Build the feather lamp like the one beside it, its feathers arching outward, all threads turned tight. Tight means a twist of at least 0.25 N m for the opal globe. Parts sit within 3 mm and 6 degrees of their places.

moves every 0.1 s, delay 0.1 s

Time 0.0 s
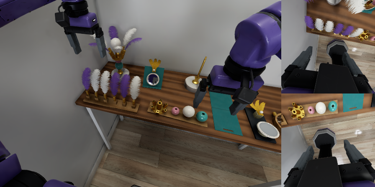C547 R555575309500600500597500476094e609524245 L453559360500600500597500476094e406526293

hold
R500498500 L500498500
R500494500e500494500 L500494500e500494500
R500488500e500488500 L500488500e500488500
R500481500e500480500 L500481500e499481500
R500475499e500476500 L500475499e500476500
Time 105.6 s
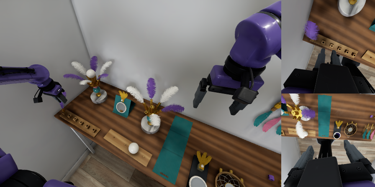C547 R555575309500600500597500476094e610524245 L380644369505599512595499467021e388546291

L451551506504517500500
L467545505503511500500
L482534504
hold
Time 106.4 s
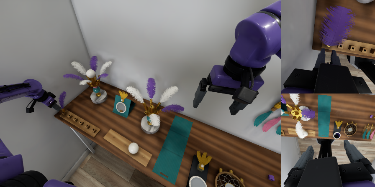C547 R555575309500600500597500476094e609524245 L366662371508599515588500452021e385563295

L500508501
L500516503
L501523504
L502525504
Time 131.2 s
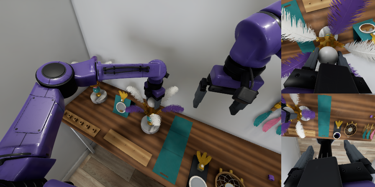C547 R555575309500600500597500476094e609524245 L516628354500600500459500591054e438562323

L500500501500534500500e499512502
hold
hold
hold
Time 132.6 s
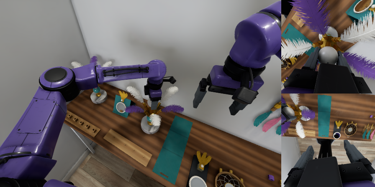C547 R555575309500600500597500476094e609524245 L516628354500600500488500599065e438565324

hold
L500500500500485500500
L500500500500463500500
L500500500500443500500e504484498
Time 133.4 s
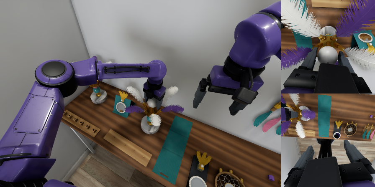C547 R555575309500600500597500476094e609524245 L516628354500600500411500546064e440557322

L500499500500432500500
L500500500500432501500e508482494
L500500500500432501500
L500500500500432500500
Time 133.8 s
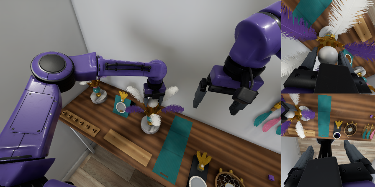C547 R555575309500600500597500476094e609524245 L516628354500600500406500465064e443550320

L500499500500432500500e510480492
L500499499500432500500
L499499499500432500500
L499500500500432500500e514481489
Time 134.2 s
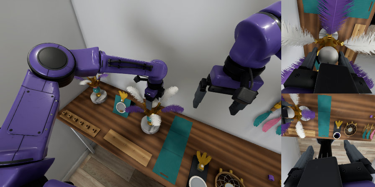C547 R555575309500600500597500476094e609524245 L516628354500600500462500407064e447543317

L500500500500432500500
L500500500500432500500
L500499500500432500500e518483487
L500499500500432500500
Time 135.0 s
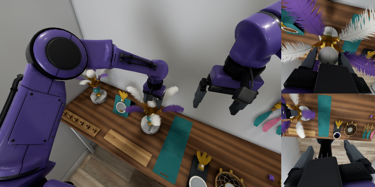C547 R555575309500600500597500476094e609524245 L516628354500600500596500471064e460531307

L500499500500432500500
L500500500500432500500e522493484
L500500500500432500500
L500500500500447500500
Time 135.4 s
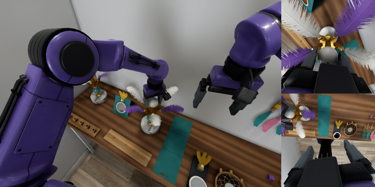C547 R555575309500600500597500476094e609524245 L516628354500600500586500551064e468528302

L500500500500469500500
hold
hold
hold
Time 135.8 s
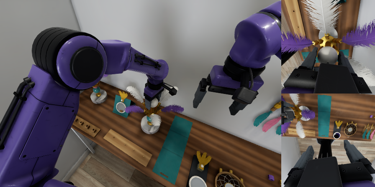C547 R555575309500600500597500476094e609524245 L516628354500600500569500573064e471528300

L499499500500500500485
hold
hold
L500500500
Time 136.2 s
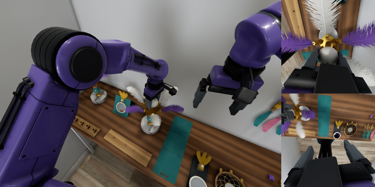C547 R555575309500600500597500476094e609524245 L516628354500600500569500573055e471528300

L500500500500506500500
L500500500500526500494
L500500500500548500500
L500500500500563500500e477506517
L500500500500568500500
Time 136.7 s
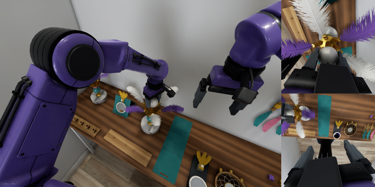C547 R555575309500600500597500476094e609524245 L516628354500600500590500544055e467528303

L500500500499569500500
L500500500499569500500
L500500500499569500500
L499500500500569500500e477515517
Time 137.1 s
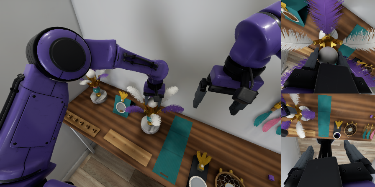C547 R555575309500600500597500476094e609524245 L516628354500600500593500463055e458532309

L499500500500569500500
L499500500500569500500
L499500500500569500500e481518514
L499500500500570500500
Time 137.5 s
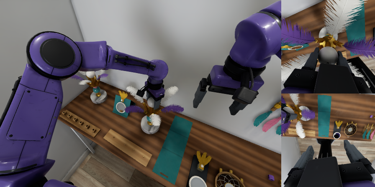C547 R555575309500600500597500476094e609524245 L516628354500600500534500406055e451538314

L499500500500570500500
L499500500500569500500e484521512
L499500501500569500500
L499500501500569500500
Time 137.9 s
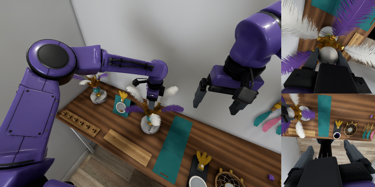C547 R555575309500600500597500476094e609524245 L516628354500600500452500412055e445545318

L499500501500569500500e488522509
L499500501500569500500
L499500501500569500500
L500500501500569500500e492522507
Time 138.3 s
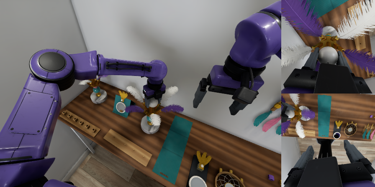C547 R555575309500600500597500476094e609524245 L516628354500600500403500478055e441552321

L500500500500569500500
L500500500500570500500
L501500500500570500500e495519504
L501500500500570501500
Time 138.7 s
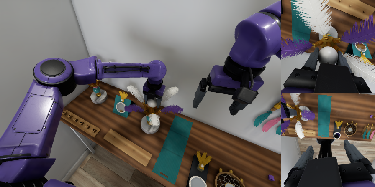C547 R555575309500600500597500476094e610524245 L516628354500600500419500558055e439559323

L501500500500569501500e497520503
L501500500500564500500
L501500500500544500500
hold
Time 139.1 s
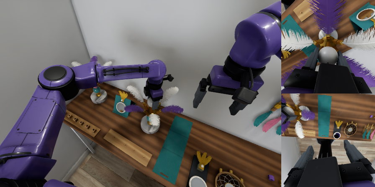C547 R555575309500600500597500476094e610524245 L516628354500600500486500599055e438565324

hold
hold
L501500499500500500510
L501500499500500500509
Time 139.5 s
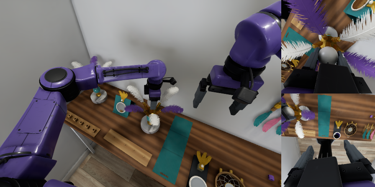C547 R555575309500600500597500476094e610524245 L516628355500600500496500600055e438565324

hold
hold
hold
L500500500500485500500e501499500
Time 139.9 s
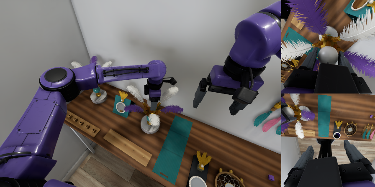C547 R555575309500600500597500476094e609524245 L516628354500600500497500600064e438565324

L500500500500462500500
L500500500500442500500
L500500500500433500500e503481497
L500500499500431500500
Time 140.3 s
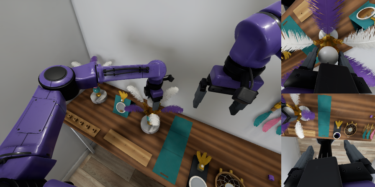C547 R555575309500600500597500476094e609524245 L516628354500600500452500588064e439561323

L500499499500430500500e505481496
L500499500501430500500
L500499500501430500500e506481495
L500500500500430500500
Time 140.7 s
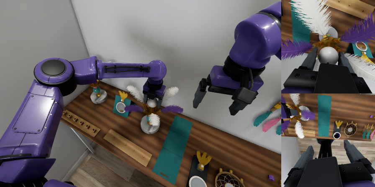C547 R555575309500600500597500476094e609524245 L516628354500600500402500522064e441554321

L500500500500430500500
L500500500500430500500e510480493
L500499500500430500500
L500500500500430500500
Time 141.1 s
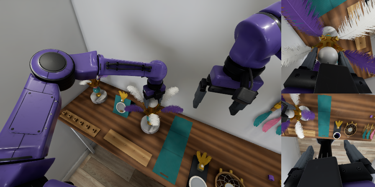C547 R555575309500600500597500476094e609524245 L516628354500600500419500441064e444547319

L500499500500431500500e513480490
L500499500500431500500
L500499500500431500500
L500500500500430500500e517482487
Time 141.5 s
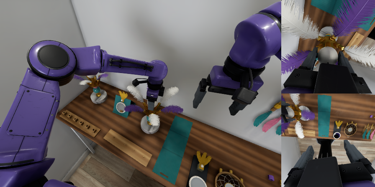C547 R555575309500600500597500476094e609524245 L516628354500600500491500400064e449540315

L500500500500430500500
L500500500500430500500
L500499500500430500500e520484486
L500499500500431500500
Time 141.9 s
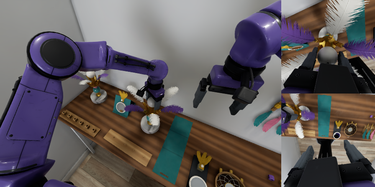C547 R555575309500600500597500476094e609524245 L516628354500600500569500428064e456533310

L500500500500431500500
L500500500500431500500
L500500500500430500500e522491483
L500499499500430500500
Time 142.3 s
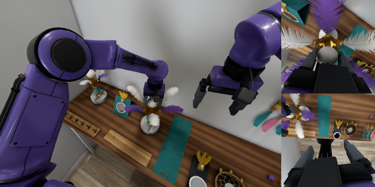C547 R555575309500600500597500476094e609524245 L516628354500600500600500504064e464530304

L500500500500430500500
L499500500500445500500
L500500500500468500500
hold
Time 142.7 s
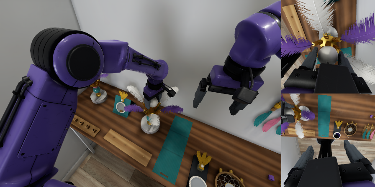C547 R555575309500600500597500476094e609524245 L516628354500600500569500572064e471528300

hold
hold
L499500500500501500486
hold
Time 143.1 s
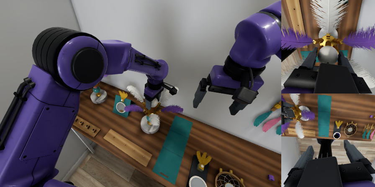C547 R555575309500600500597500476094e609524245 L516628354500600500565500576064e471528299

L500500500
hold
L500500500500505500500
L500500500500525500495
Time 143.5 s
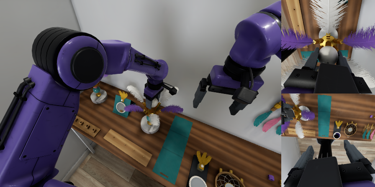C547 R555575309500600500597500476094e609524245 L516628354500600500567500575054e471528300

L500500500500547500500e482503513
L500500500500563500500
L500500500500568500500
L500500500500569500500
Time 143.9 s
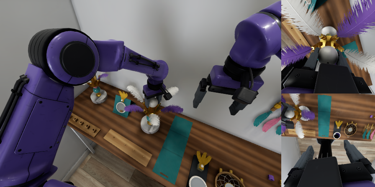C547 R555575309500600500597500476094e610524245 L516628354500600500598500519054e465529304

L501500500500569500500e476512518
L501500500499569500500
L501500500499568500500
L501500500499568500500
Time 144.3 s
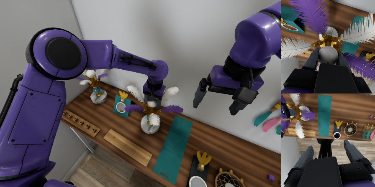C547 R555575309500600500597500476094e610524245 L516628354500600500580500440054e457533310

L501500500500568500500e480517515
L502500500500569500500
L502500500500569500500
L502500500500569500500e483520513
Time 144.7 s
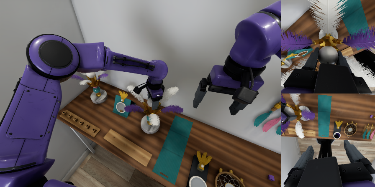C547 R555575309500600500597500476094e610524245 L516628354499600500509500400054e450539315

L502500499500569500500
L502500499499569500500
L502500499499569500500e486522510
L502500498499569500500
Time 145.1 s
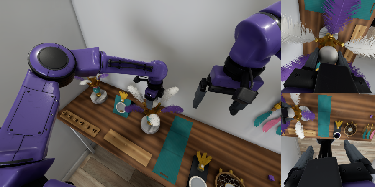C547 R555575309500600500597500476094e610524245 L516628355499600501432500427054e445546319

L501500498499569500500
L501500498499568500500e491521507
L501500498499568500500
L501500498499569500500e493522506
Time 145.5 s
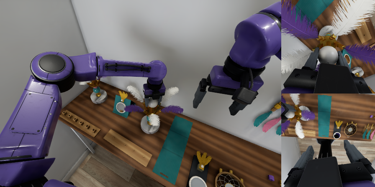C547 R555575309500600500597500476094e609524245 L516628355500600501400500501054e441553321

L501500498499569501500
L500500498499569501500e495523505
L500500498500569501500
L500500498500569500500
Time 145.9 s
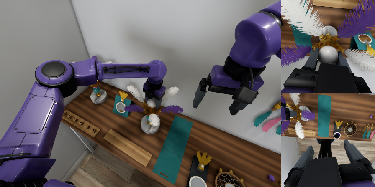C547 R555575309500600500597500476094e609524245 L516628354500600500434500575054e439561323

L500500498500564500500
L500500499500543500500e499514502
L500500499500521500500
hold
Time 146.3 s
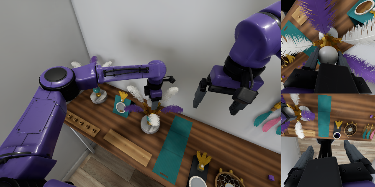C547 R555575309500600500597500476094e609524245 L516628354500600500487500599054e438566324

hold
hold
hold
L499500499500500500510
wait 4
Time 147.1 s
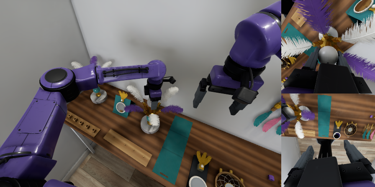C547 R555575309500600500597500476094e609524245 L516628354500600500488500599054e438566324

hold
L500500500500495500500
L500500500500473500500
L501500500500450500500
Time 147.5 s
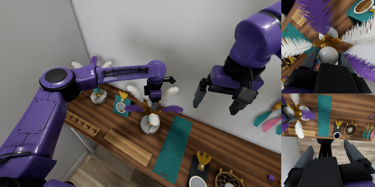C547 R555575309500600500597500476094e609524245 L516629354500600500479500598064e438565324

L501499500500434500500e504481497
L500499500500429500500
L500499500500428500500
L500500500500428500500e505479495
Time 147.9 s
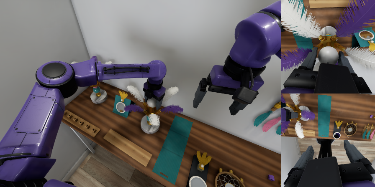C547 R555575309500600500597500476094e609524245 L516628354500600500414500551064e440558322

L500500500500428500500
L500500500500428500500e508481495
L500500500500428501500
L500499500500428501500e511481493
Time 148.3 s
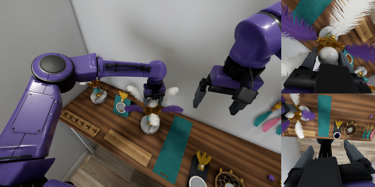C547 R555575309500600500597500476094e609524245 L516629354500600500406500466064e442551320

L500499499500428500500
L500499500500428500500
L500500500500428500500e513480490
L500500500500428500500
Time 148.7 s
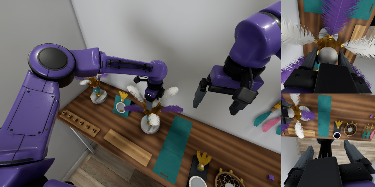C547 R555575309500600500597500476094e609524245 L516628354500600500466500406064e447543317

L500500500500428500500
L500499500500429500500
L500499500500429500500e519482486
L500499500500428500500
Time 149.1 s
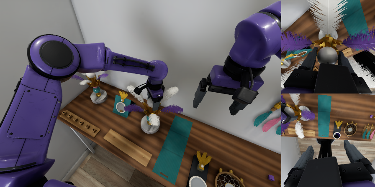C547 R555575309500600500597500476094e609524245 L516628354500600500550500414064e453536313

L500500500500428500500
L499500500500428500500e522486484
L499500500500428500500
L500500499500428500500
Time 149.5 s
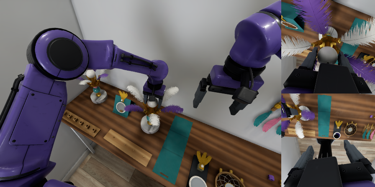C547 R555575309500600500597500476094e609524245 L516628354500600500599500484064e461531307

L500499500500428500500e523491483
L500499500500434500500
L500499500500455500500
hold
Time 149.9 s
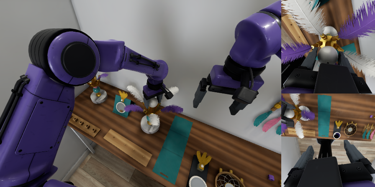C547 R555575309500600500597500476094e609524245 L516628354500600500581500559064e468528301

hold
hold
L500500500500500500460
L500500500500500500460
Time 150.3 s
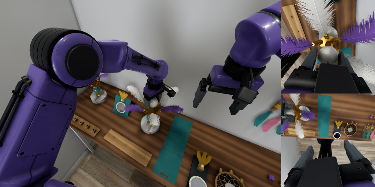C547 R555575309500600500597500476094e609524245 L516628354500600500578500563054e469528301

L500500500500500500460
L500500500500500500490
L500500500500501500490
L500500500500514500490
L500500500500536500500
L500501500500554500500
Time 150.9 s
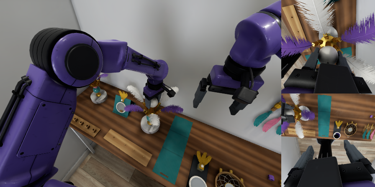C547 R555575309500600500597500476094e609524245 L516628354500600500583500556054e467528302

L500501500500563500500e477508517
L500501500499565500500
L501501500499566500500
L501501500499566500500
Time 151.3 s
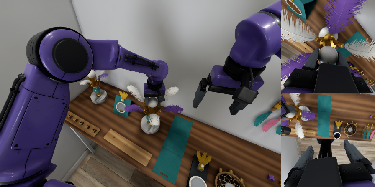C547 R555575309500600500597500476094e610524245 L516628354500600500599500484054e460531308

L501501500500566500500e479515516
L501501500500566500500
L501501500500566500500
L501501500500565500500e483518514
